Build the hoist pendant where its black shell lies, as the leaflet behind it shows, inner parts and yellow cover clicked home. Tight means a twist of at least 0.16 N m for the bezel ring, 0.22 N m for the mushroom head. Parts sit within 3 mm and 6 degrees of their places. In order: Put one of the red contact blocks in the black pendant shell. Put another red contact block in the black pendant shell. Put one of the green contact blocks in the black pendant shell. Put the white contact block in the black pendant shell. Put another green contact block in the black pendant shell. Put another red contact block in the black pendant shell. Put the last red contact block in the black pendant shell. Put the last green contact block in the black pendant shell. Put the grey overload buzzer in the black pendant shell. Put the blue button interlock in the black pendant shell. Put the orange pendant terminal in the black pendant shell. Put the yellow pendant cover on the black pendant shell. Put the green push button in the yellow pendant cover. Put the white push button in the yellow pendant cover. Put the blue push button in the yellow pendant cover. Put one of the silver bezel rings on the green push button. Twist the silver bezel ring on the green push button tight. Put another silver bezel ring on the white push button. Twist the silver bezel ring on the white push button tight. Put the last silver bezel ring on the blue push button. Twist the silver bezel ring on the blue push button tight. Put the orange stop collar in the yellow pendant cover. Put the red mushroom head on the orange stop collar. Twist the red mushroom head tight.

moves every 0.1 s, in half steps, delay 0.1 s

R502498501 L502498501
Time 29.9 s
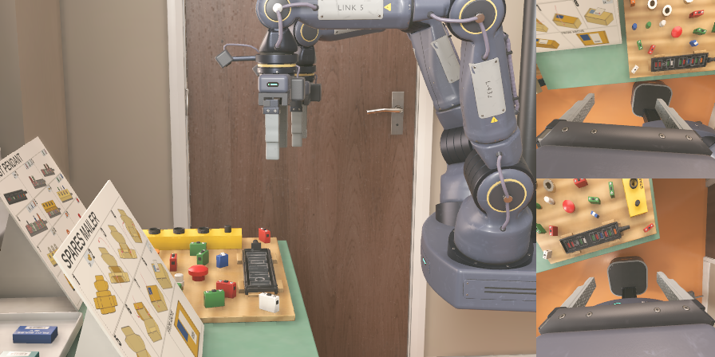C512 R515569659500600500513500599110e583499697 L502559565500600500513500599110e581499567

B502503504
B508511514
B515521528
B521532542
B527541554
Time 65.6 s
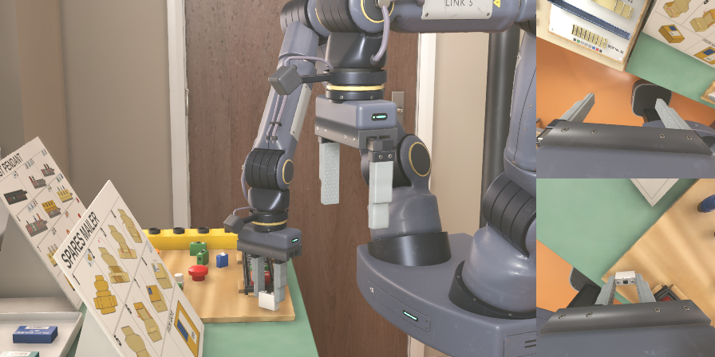C512 R499626577500600500421500561035e519504618 L522559461500600500465500594110e591499500

R498440531500486500500
R494440557500476500500
R491450580500464500500
R487468602500452500500
R487488614500446500500
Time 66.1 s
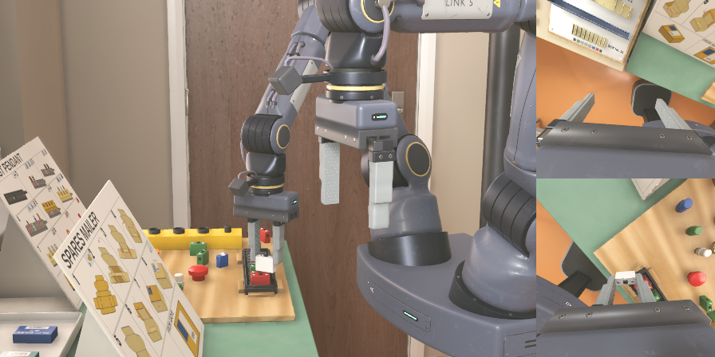C512 R497613591500600499409500542035e528499635 L522559461500600500465500594110e591499500

R488498617502446501500
R490502607502450501500
R491512586502460501500
R494524559500472500500
R496538537500482500500
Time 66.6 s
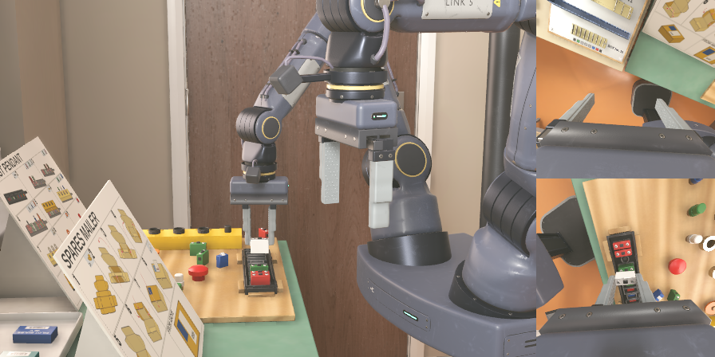C512 R494614617500600500400500501035e537498650 L522559461500600500465500593110e591499500

R498542516500490500500
R501534504
R502522501
R502510501
hold
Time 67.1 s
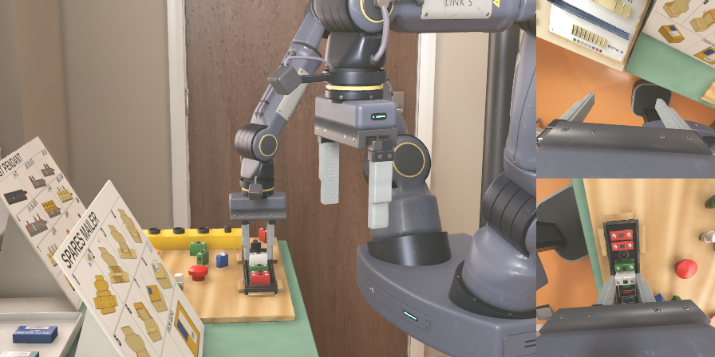C512 R493622620500600499400500494035e530500648 L522559461500600500465500594110e591499500

hold
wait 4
R502504501
R502510501
R502514501
R502512501
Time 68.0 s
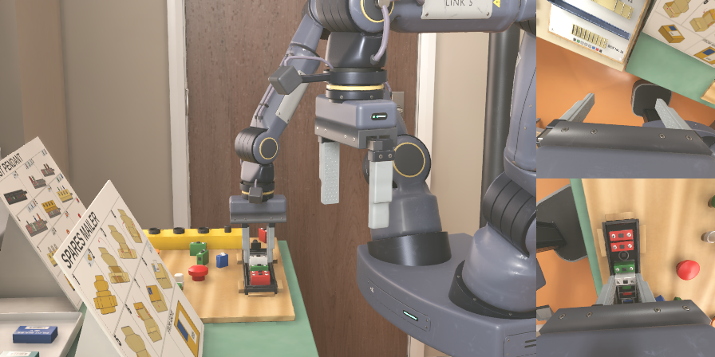C512 R493624620500600500400500494035e529501648 L522559461500600500465500594110e591499500

R502508501
R502506501
R502504501
hold
hold
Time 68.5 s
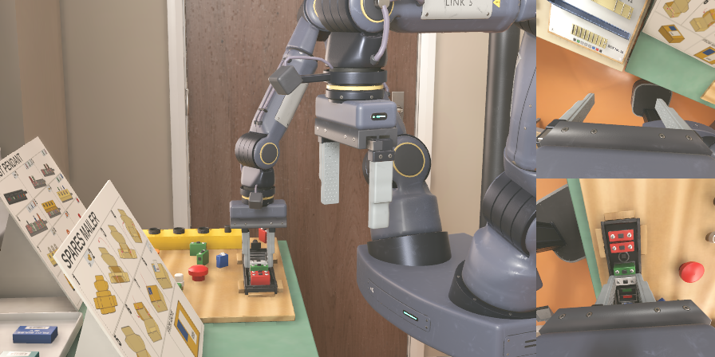C512 R493626620500600499400500494035e527502647 L522559461500600500465500594110e591499500

hold
R502506501
R502514501
R502518501
R502524501
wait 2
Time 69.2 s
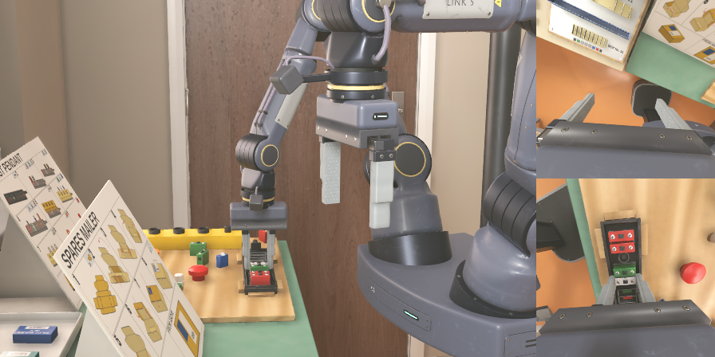C512 R493627620500600500400500494035e525502646 L522559461500600500465500594110e590499500

R501514503
R501504503
R501498503
R502492501
hold
hold
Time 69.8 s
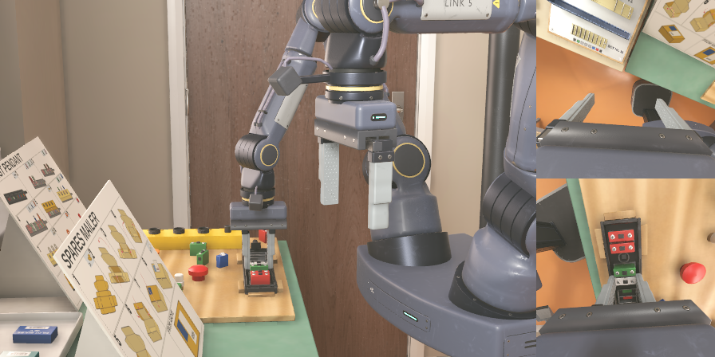C512 R493627620501600500400500494035e526502647 L522559461500600500465500593110e590500500

R502502501
R499506502
R501506503
hold
hold
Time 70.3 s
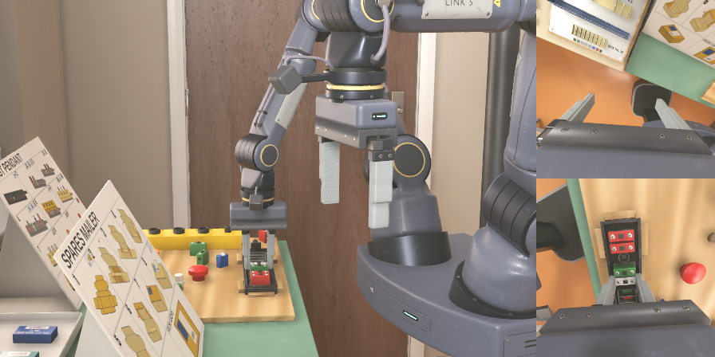C512 R493627620500600500400500494035e526502646 L522559461500600500465500594110e591499500

R502500501
hold
hold
hold
R502500501500500500510
R501500503500500500508
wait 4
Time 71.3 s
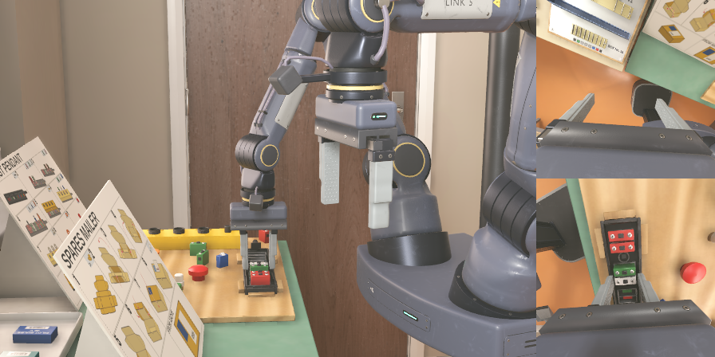C512 R493627620500600500400500494043e526502647 L522559461500600500465500594110e591499500

R500496500
R500486500
R502478501
R502474501
R498476506500502500500
R485486518
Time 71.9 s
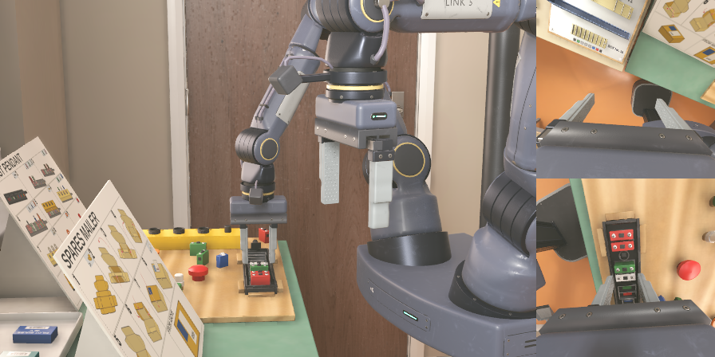C512 R493623620500600500400500494043e529501648 L522559461500600500465500594110e591499500

R471496534500504500503
R456500552500508500500
R443500571500508500500
R430500583499510502500
R424500590499510502500
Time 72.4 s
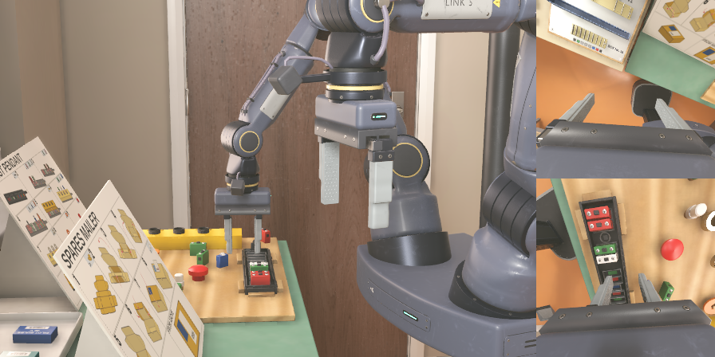C512 R484622631500600500400500499046e529502651 L522559461500600500465500594110e591499500

R422500593502510501500
R429500587502510501500
R438498573500510500500
R452498557500508500500
R470498536
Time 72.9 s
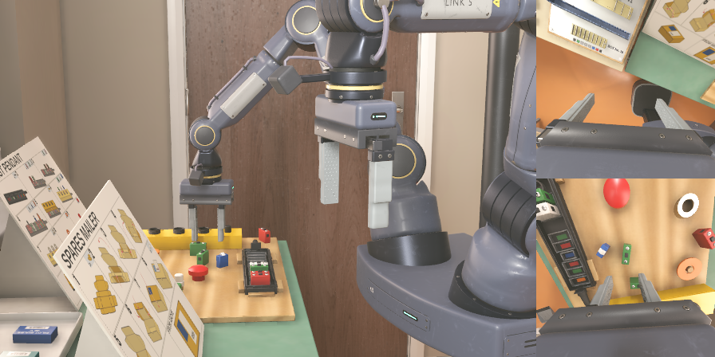C512 R464622654500600499400501509046e520508656 L522559461500600500465500594110e591499500

R484498522501502503500
hold
hold
R502500501
hold
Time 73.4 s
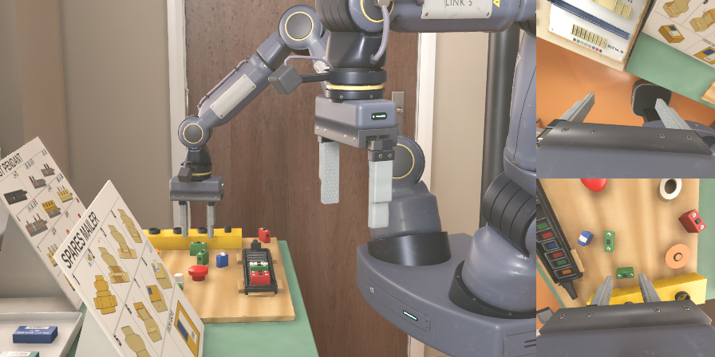C512 R459622659500600500401500511046e518510657 L522559461500600500465500594110e591499500

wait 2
R503506499
R503514499
R502520501
R502520501
R502518501
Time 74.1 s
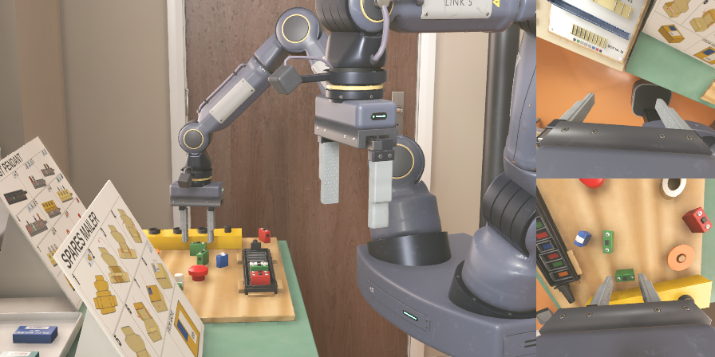C512 R459624659500600500401500511046e516511657 L522559461500600500465500594110e591499500

R502514501
R502508501
R503502499500500500460
R503500499500500500460
R502498501500500500460
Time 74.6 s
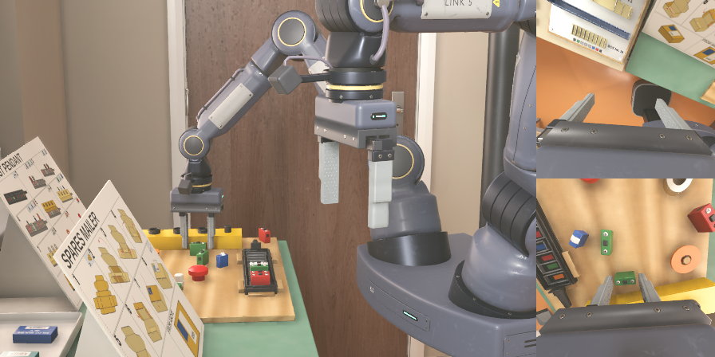C512 R459628659500600500401500511046e514513657 L522559461500600500465500594110e591499500

R502498501500500500460
R502498501500500500490
R500498500500500500490
R500496500500500500490
R503488499
R505474498
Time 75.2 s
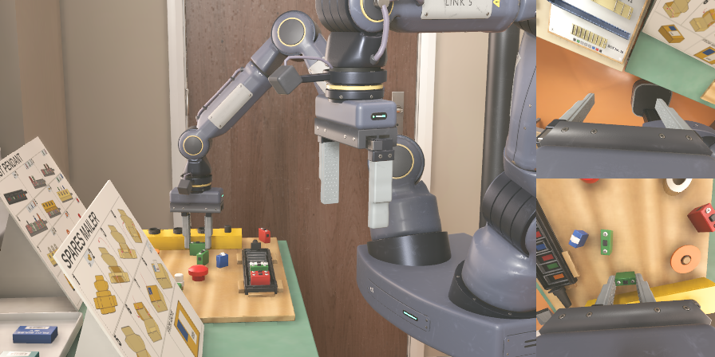C512 R459628660500600500401500511035e514513657 L522559461500600500465500594110e591499500

R514456490500498500500
R527444478500496500500
R546448459500494500500
R565464442500490500500
R582482429500488500500
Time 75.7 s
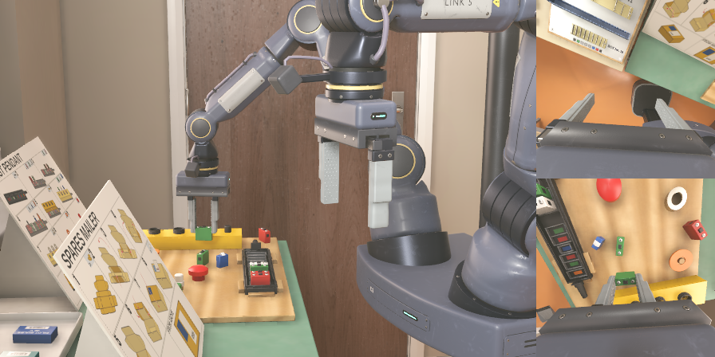C512 R465617655500600500400500508035e523506656 L522559461500600500465500594110e591499500

R589494421500488500500
R589502421498488499500
R580510431498490499500
R561522447500492500500
R542532464501494498500
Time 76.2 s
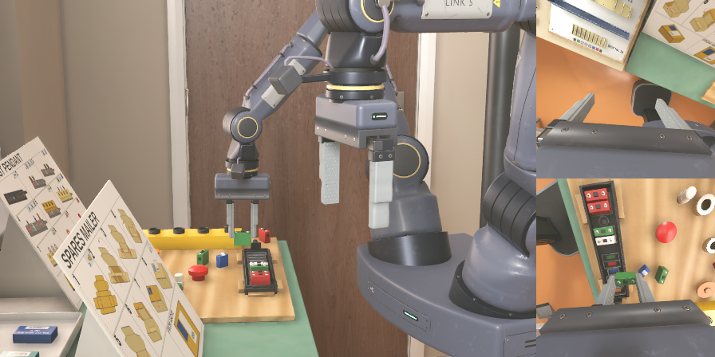C512 R487616635499600500400499498035e537499654 L522559461500600500465500594110e590499500

R524530479499496497500
R512520491
R504510499
hold
hold
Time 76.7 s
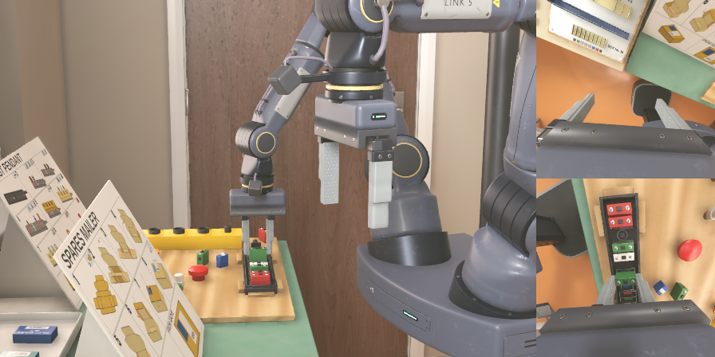C512 R493622630500600500400500494035e533500652 L522559461500600500465500594110e590499500

hold
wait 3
R502506501
R503512503
R503514503
R501510503
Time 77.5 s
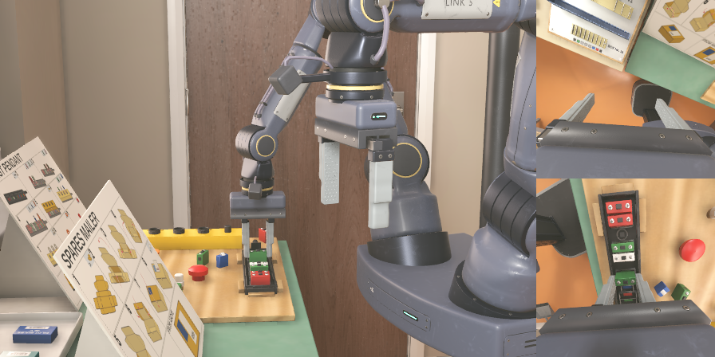C512 R493624630500600500400500494035e532501652 L522559461500600500465500594110e591499500

R502508501
R502508501
hold
hold
hold
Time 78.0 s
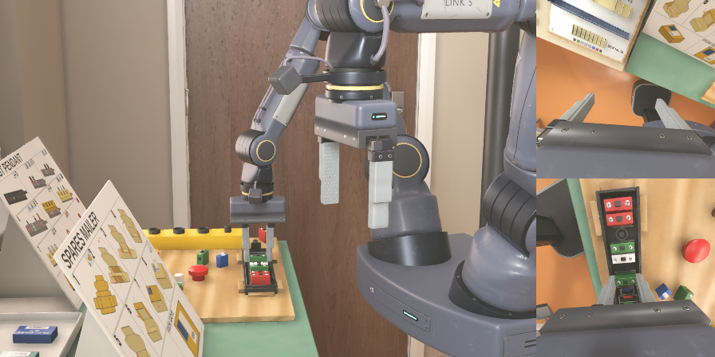C512 R493626630500600500400500494035e529502651 L522559461500600500465500594110e591499500

R502506501
R502514501
R500518500
R502524501
hold
hold
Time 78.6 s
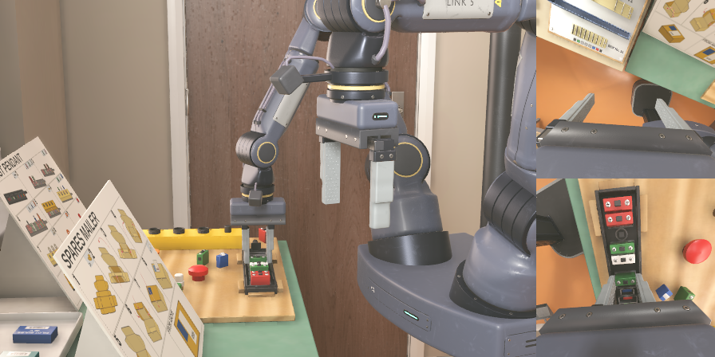C512 R493627630500600500400500495035e528502651 L522559461500600500465500594110e590499500

R501514503
R501506503
R501498503
R502492501
hold
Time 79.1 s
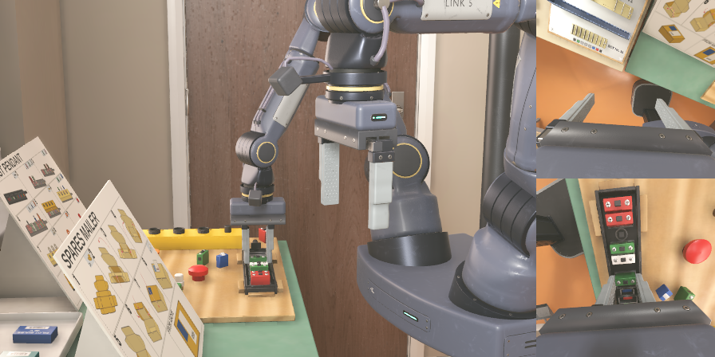C512 R493627630500600500400500495035e529502651 L522559461500600500465500593110e590500500

hold
R502502501
R501506503
hold
R502502501
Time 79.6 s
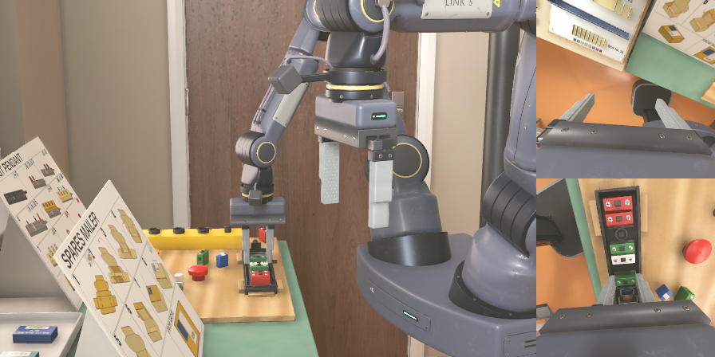C512 R493627630500600500400500495035e529502651 L522559461500600500465500594110e591499500

hold
hold
R502500501
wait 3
R502500501500500500510
R502500501500500500508
hold
hold
R502494501
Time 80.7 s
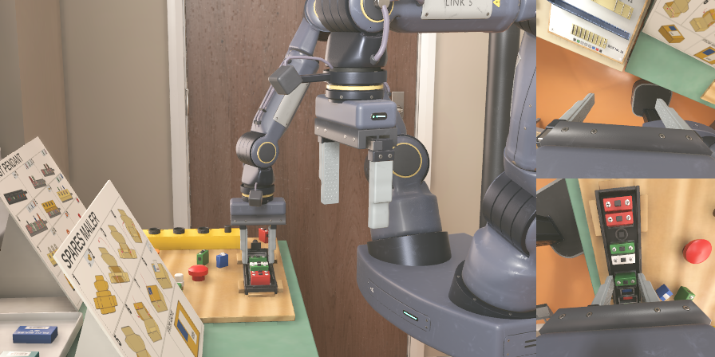C512 R493627630500600500400500495045e529502651 L522559461500600500465500594110e591500500

R502486501
R501478503
R501474504
R502476511500506500500
R503486529500518500500
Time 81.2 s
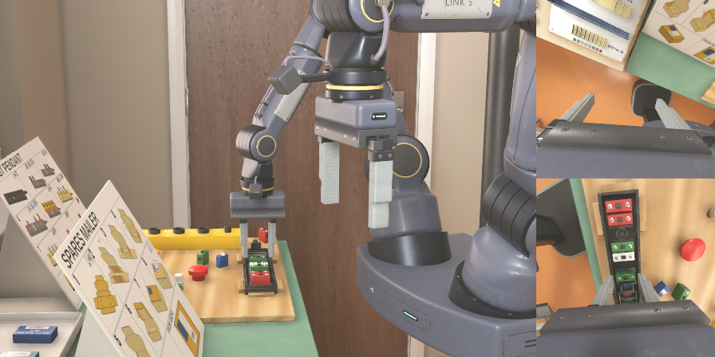C512 R493623630500600500400500495043e533500652 L522559461500600500465500594110e591499500

R505496553500532500503
R505500582500548500500
R508500605500562500500
R510500616500570500500
R510500627500576500500
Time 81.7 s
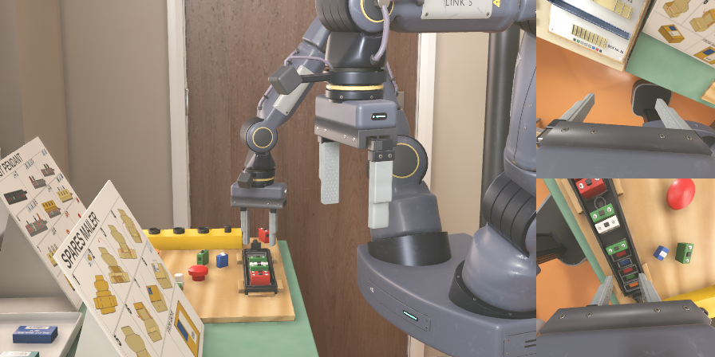C512 R494622647500600500404500529046e539499655 L522559461500600500465500594110e590499500

R510500627500576500500
R508500620502572501500
R508500605502562501500
R507498581500548500500
R505498553500532500500
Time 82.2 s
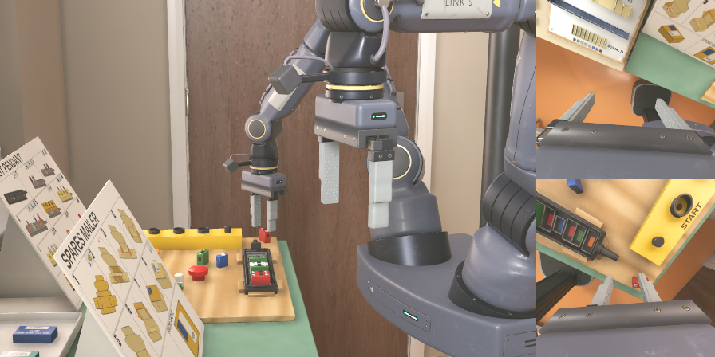C512 R496622679500600500443500582046e539501659 L522559461500600500465500594110e590500500

R504500531502518501500
hold
hold
hold
hold
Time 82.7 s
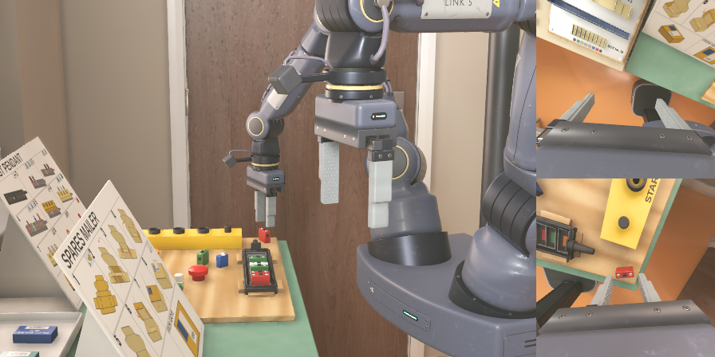C512 R496622687499600500457500590046e537502660 L522559461500600500465500594110e590500500

hold
R503506499
R503514499
R503520499498502499500
R500522500
R502518501
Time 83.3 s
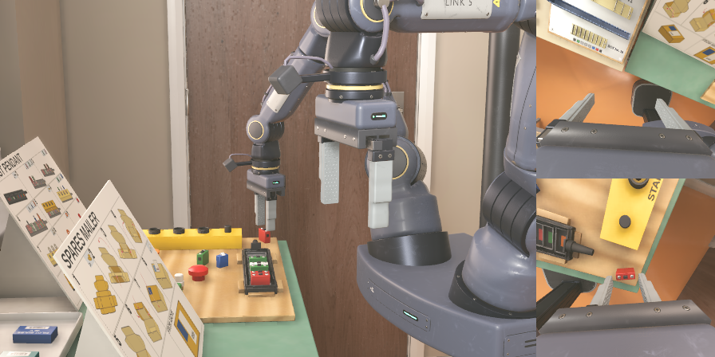C512 R496624686499600500457500590046e535503661 L522559461500600500465500594110e590500500

R502512501
R502506501
R500504500502500501460
R503502499500500500460
R503500499500500500460
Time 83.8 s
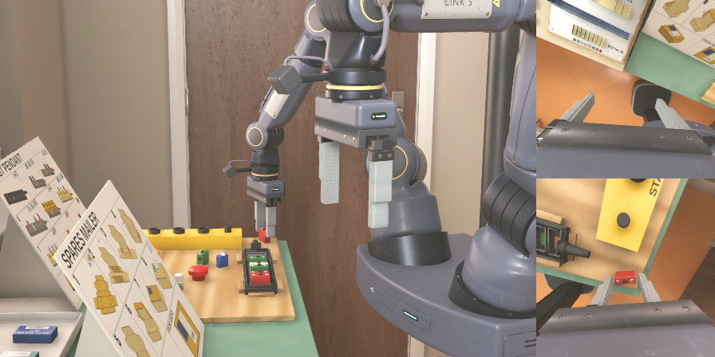C512 R496628686500600500458500591046e532504662 L522559461500600500465500594110e590500500

hold
R502498501500500500461
hold
hold
R501490498
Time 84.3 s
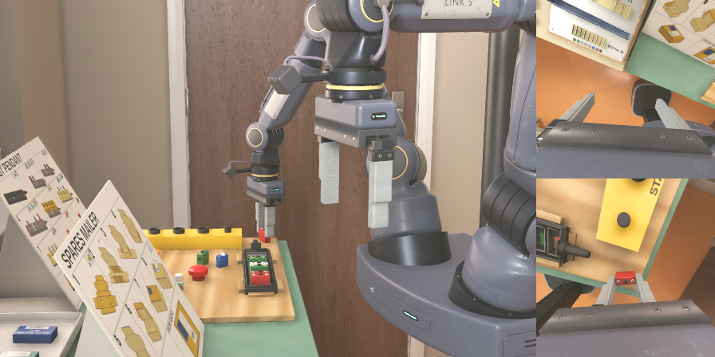C512 R496628686500600500458500591035e532504662 L522559461500600500465500594110e590500500

R501476496500498500500
R500458487500490500500
R501446473500482500500
R499448449500468500500
R496462428500452500500
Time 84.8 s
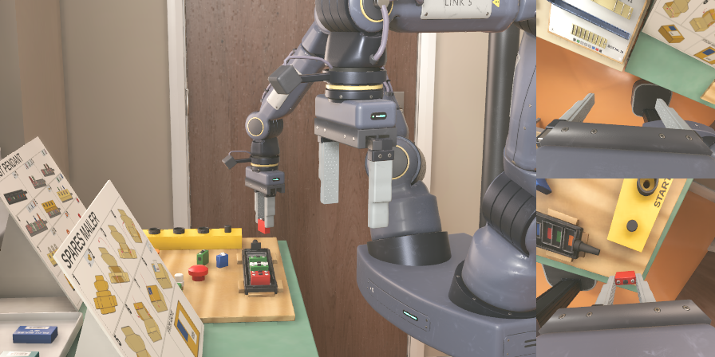C512 R496620683500600500452500588035e539500659 L522559461500600500465500594110e590499500

R493478406500438500500
R494492390500428500500
R495498384500422500500
R492500385500424500500
R492504395498430499500
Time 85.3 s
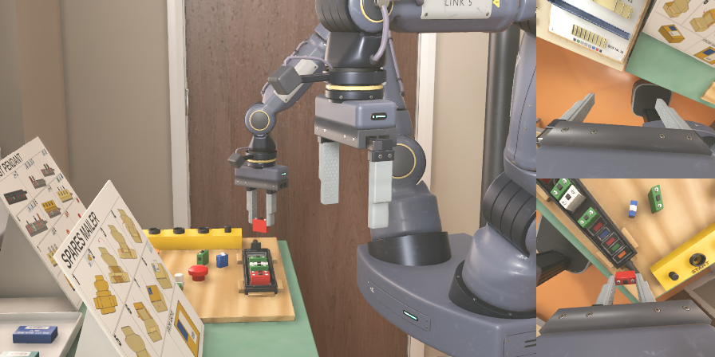C512 R494615658500600500411500546035e546498656 L522559461500600500465500594110e590500500

R495512405498438499500
R498524429497454501500
R498532453497468501500
R499528474499482502500
R501518492500494500500
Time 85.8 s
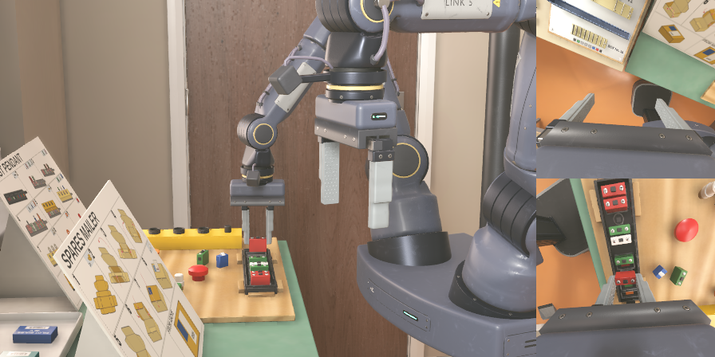C512 R493620636500600500400500497035e537499654 L522559461500600500465500594110e590499500

R503510499
hold
hold
hold
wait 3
R501506503
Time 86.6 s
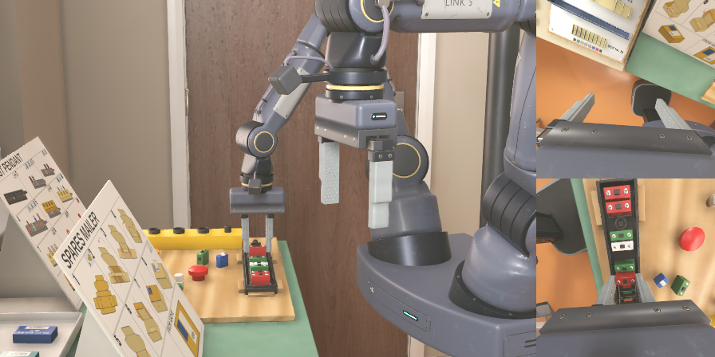C512 R493622634500600500400500495035e534500653 L522559461500600500465500594110e591499500

R502512501
R502514501
R502512501
R502508501
R502506501
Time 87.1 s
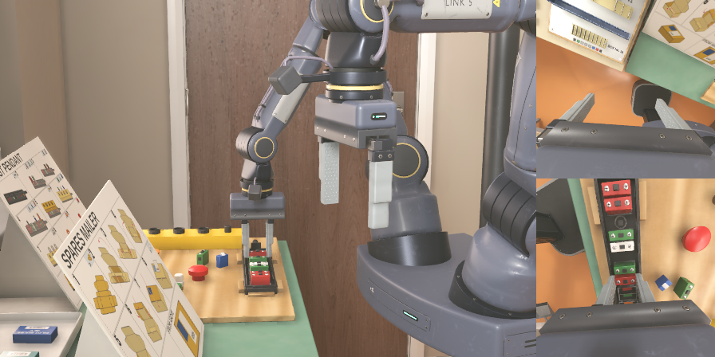C512 R493625634500600500400500495035e532501653 L522559461500600500465500594110e590499500

hold
hold
hold
R500508500
R502514501
R502518501
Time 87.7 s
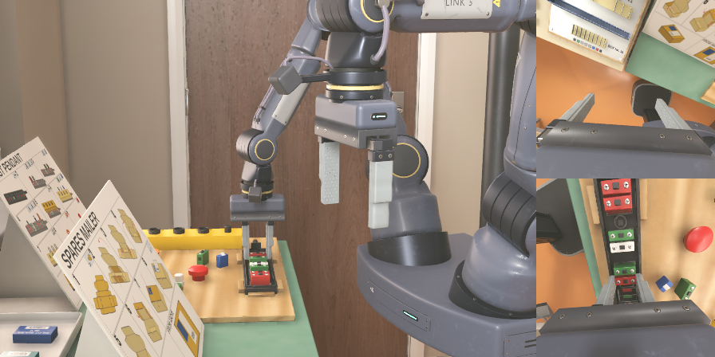C512 R493627634500600500400500495035e530502653 L522559461500600500465500594110e591499500

R501522503
R501524503
R501522503
R501514503
R501506503
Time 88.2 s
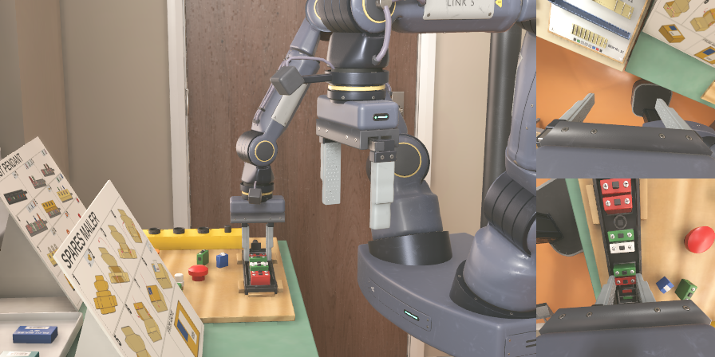C512 R493627634500600500400500495035e529502653 L523559461500600500465500594110e590499500

R501498503
R501494503
R502492501
hold
R502500501
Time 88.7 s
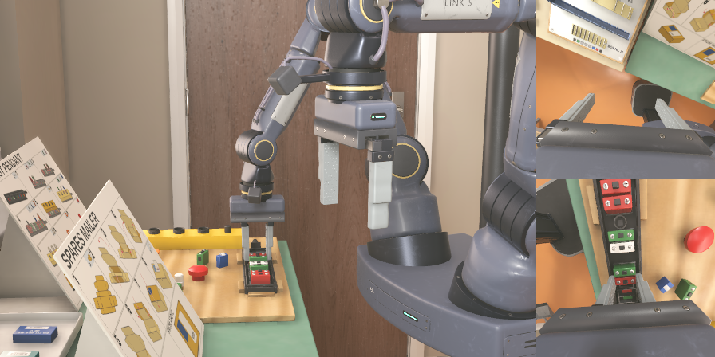C512 R493627634500600500400500495035e530502653 L522559461500600500465500593110e590500500

R501506503
R501506503
hold
hold
R502500501
hold
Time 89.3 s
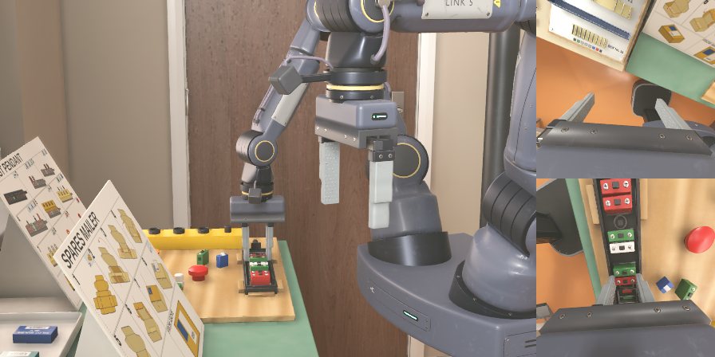C512 R493627634500600500400500495035e530502653 L522559461500600500465500594110e591499500

hold
hold
R502500501500500500510
R502500501500500500508
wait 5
R499490502
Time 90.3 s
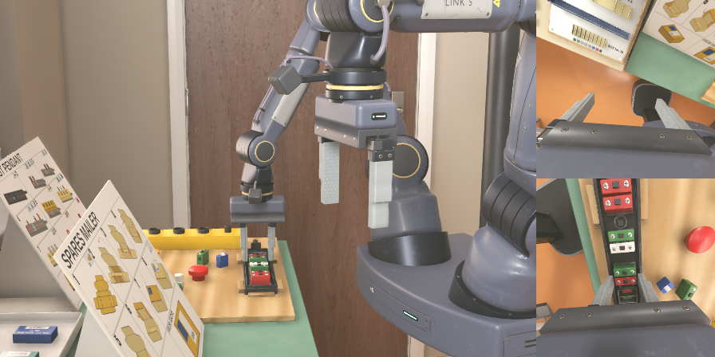C512 R493627634500600500400500495043e530502653 L522559461500600500465500594110e591499500

R499480502
R497464501500502500500
R489450502500506500500
R466456505500514500500
R444474508500524500503
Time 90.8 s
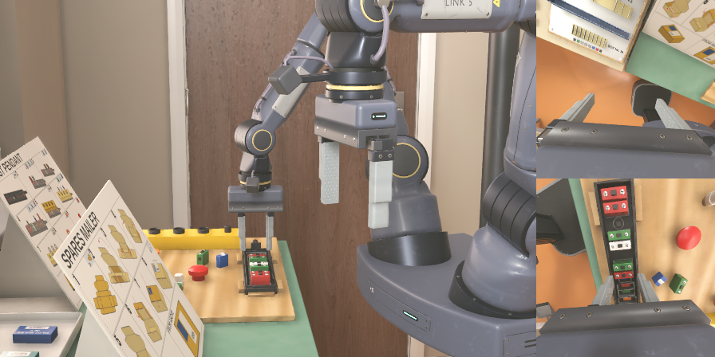C512 R491620635500600500400500497043e536500654 L522559461500600500465500594110e591499500

R416488509500538500500
R396496512500548500500
R383500514500554500500
R378500516499556502500
R378498514501556503500
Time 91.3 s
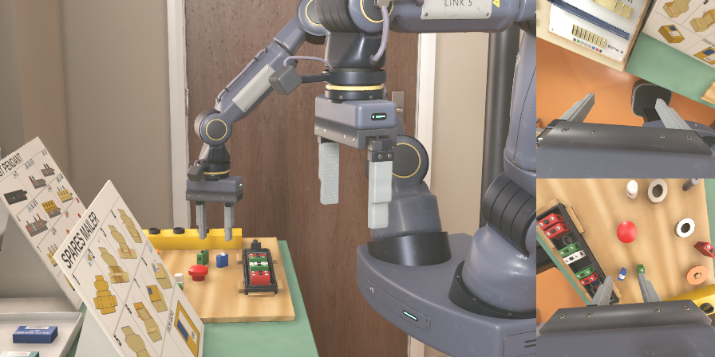C512 R467617637501600500406501533046e523505651 L522559461500600500465500594110e590499500

R378498516502556501500
R383500514500552500500
R392500513499548502500
R413508512501538503500
R438518508501528503500
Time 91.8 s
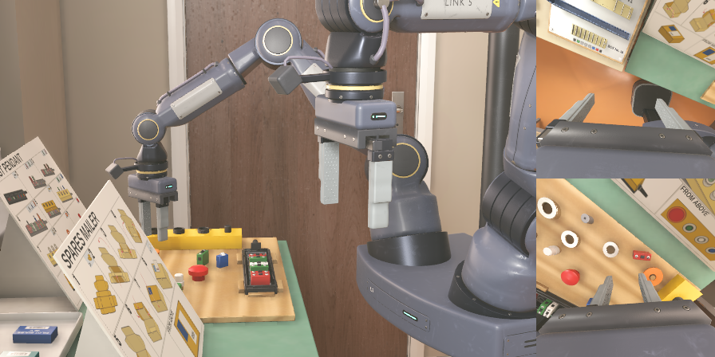C512 R436617641501600500433501574046e503518645 L522559461500600500465500594110e591499500

R464522504499516502500
R487516502499506502500
R497510501
hold
hold
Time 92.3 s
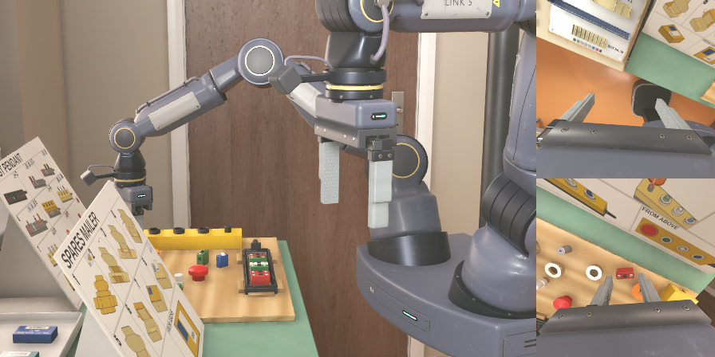C512 R426621642500600500444500583046e496526643 L522559461500600500465500594110e591499500

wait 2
R503506499
R503514499
R504520501
R504520501
R502518501
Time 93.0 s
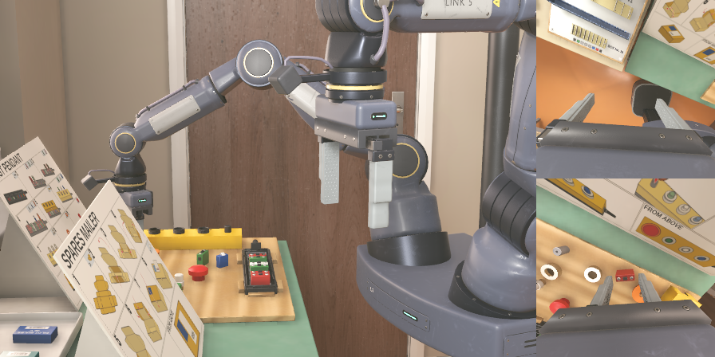C512 R426624642500600500443500582046e495527643 L522559461500600500465500594110e591499500

R500512500
R502506501
R502502501500500500460
R502500501500500500460
R502500501500500500460
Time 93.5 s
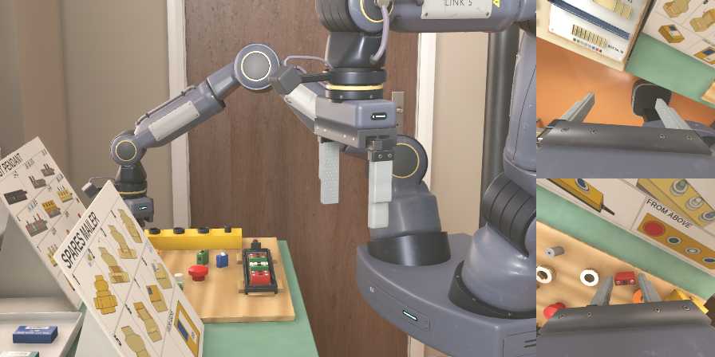C512 R427628642500600500443500582046e494529643 L522559461500600500465500594110e591499500

R503500499500500500460
R503498499500500500490
R503498499500500500490
R502498501500500500490
R502488501
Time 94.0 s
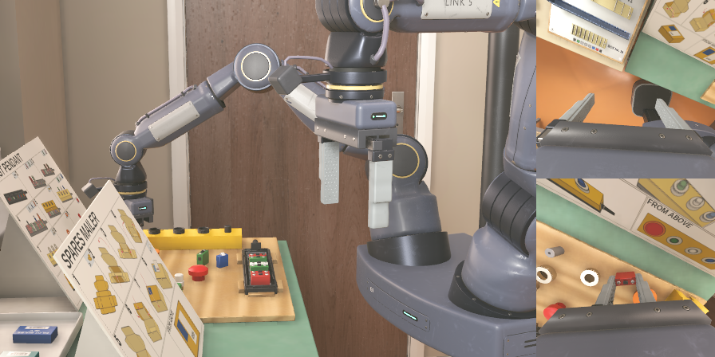C512 R427628641500600500443500582035e494529643 L522559461500600500465500594110e591499500

R504476501
R515458501499494502500
R531444502500488500500
R554446502500476500500
R576460501500466500500
